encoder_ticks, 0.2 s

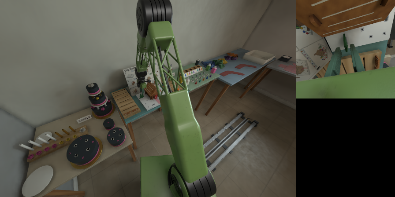R joints -16 42 110 0 28 78, 785 202 945, 0 0 -100, -88 -47 0, 26. Torso joints 710. Base. Camera 21 189 1632, 70 -5 -71, -7 -100 0
1871,2526,3300,2045,2366,2934,26,710,0,0,2048

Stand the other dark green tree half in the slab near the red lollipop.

1895,2503,3288,2046,2401,2909,27,710,0,0,2048
